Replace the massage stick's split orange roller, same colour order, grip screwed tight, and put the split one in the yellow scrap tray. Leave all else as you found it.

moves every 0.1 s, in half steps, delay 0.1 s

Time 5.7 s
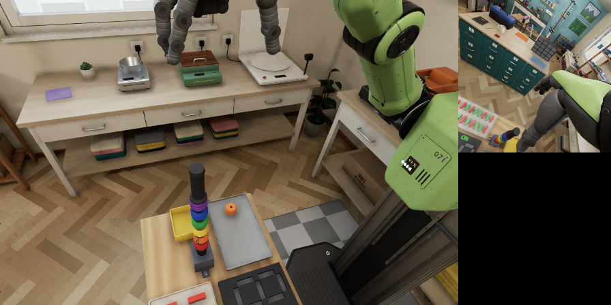C544 R500528326500600500403500474096t515488623i524605624m506606625r490540566e563534363

R504460502e505448503
R504452502e512440504
R504450502e513442504
R504454502e507446504
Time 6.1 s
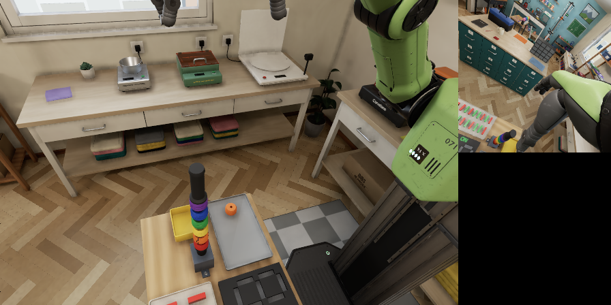C544 R500516326499600500403499475096t515488623i524605624m506606625r490540566e565521364

R502460501e502454501
R502462501e500456500
R502458501e504452502
R502458501e504452502
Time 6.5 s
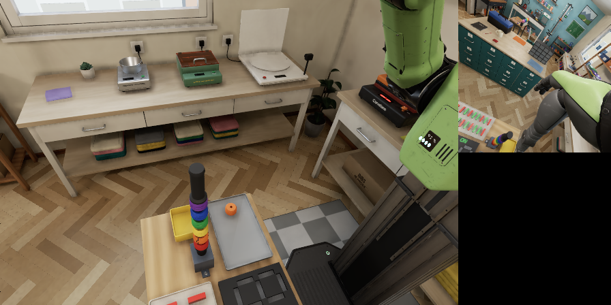C544 R500507326499600500403499475096t515488623i524605624m506606625r490540566e565513363

R504458502e502454501
R504460502e500454500
R501460503e504452502
R499462502e502454501
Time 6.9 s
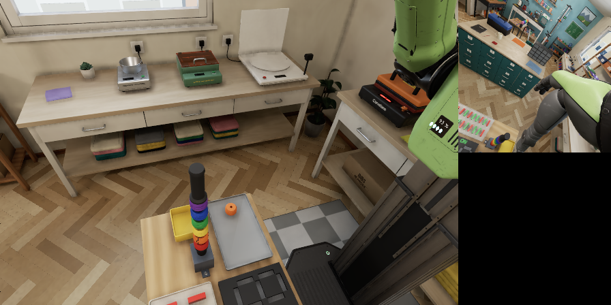C544 R500497326499600500403499475096t515488623i524605624m506606625r490540566e565503363

R502460501e502454501
R504460502e502454501
R504458502e502452501
R502460501e502454501
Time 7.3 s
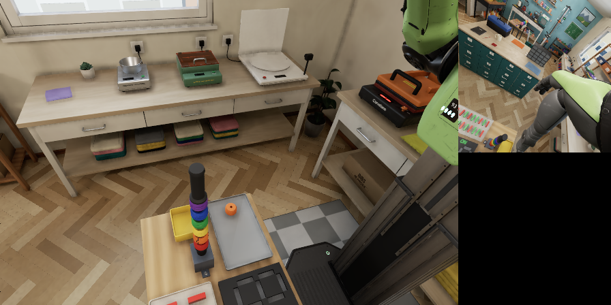C544 R500487326499600500403499475096t515488623i524605624m506606625r490540566e565493364

R502460501e502454501
R502464501e497458501
R504472502e490468497
R504482502e492478498
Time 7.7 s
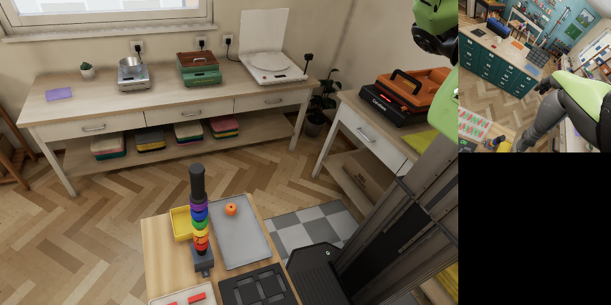C544 R500477326499600500403499475096t515488623i524605624m506606625r490540566e565484363

R502494501e497486501
Re502494501
hold
hold
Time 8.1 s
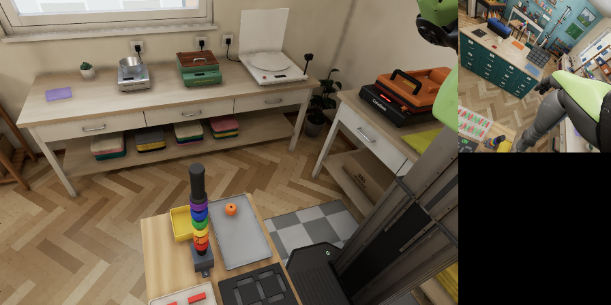C544 R500475325500600500403500474096t515488623i524605624m506606625r490540566e563481363

hold
R481522511494504499500
R457540519487508498500
R436560531484512496500
R426572537484516496500
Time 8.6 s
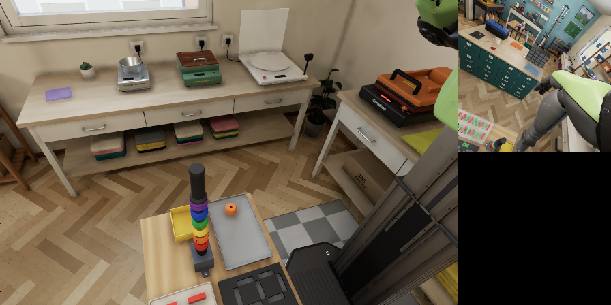C544 R496478327500600495403499477096t515488623i524605624m506606625r490540566e558486364

R429580541481518497500
R439582541483518498500
R447582543485518499500
R453582546487520500500
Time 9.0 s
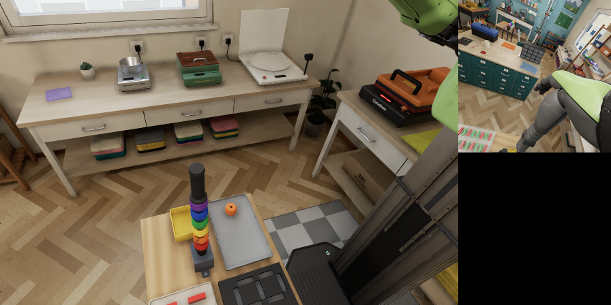C544 R480494335501598482401500489096t515488623i524605624m506606625r490540566e544505368

R455586549487520498500
R461588552489520499500
R469590554491520500500
R477592556493520501500
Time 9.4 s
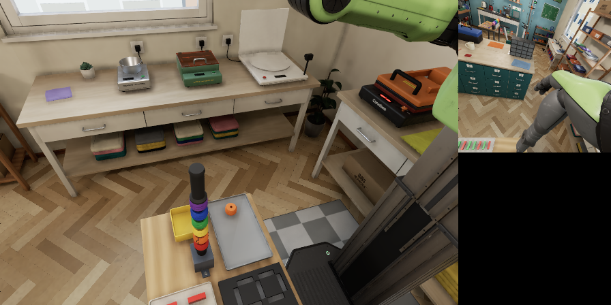C544 R470512345498596473400500504096t515488623i524605624m506606625r490540566e537525373

R485592557493520501500
R491592558495520502500
R500592558496518503500
R507590559496518503500
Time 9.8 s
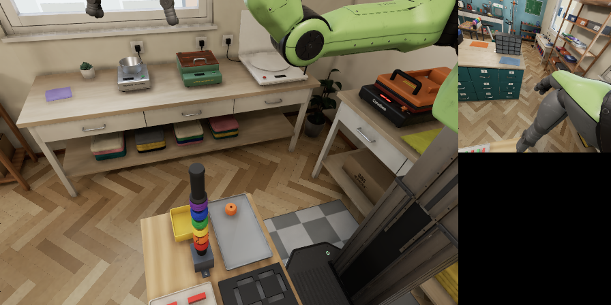C544 R466531357493594468402499519096t515488623i524605624m506606625r490540566e535547380

R515590561498518504500
R524590561500518504500
R534586557501516503500
R541584556503516504500
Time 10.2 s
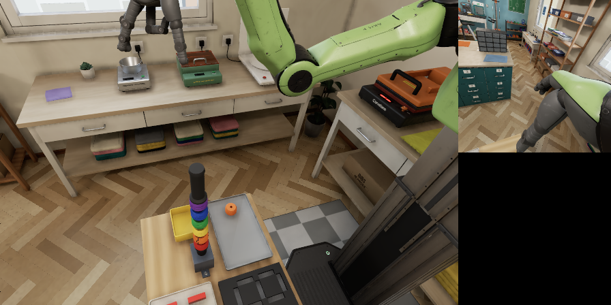C544 R469553371484593468406496534096t515488623i524605624m506606625r490540566e542573391

R549580555503514504500
R557578553504514506500
R564572547504512506500
R568566543506510505500
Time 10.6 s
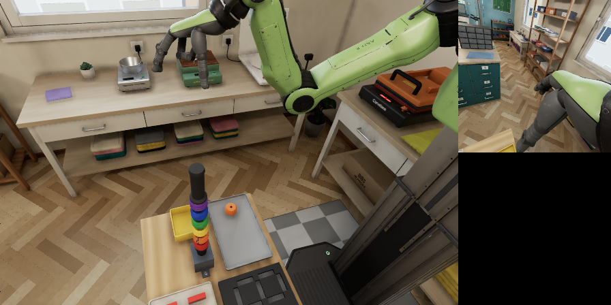C544 R479568381478593472410492543096t515488623i524605624m506606625r490540566e550588399

R562552533504506504500
R547536521505504503500
R526520511
hold
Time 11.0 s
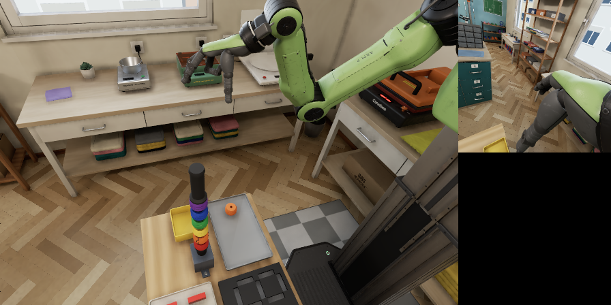C544 R492579389472593476413486548096t515488623i524605624m506606625r490540566e563600409

hold
hold
hold
hold
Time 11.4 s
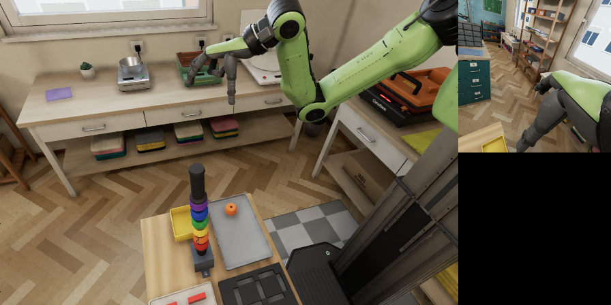C544 R492580389473593477413487548096t515488623i524605624m506606625r490540566e563600410

B496500505
B483500519
B469499537
R512498499499500502500 B461498547
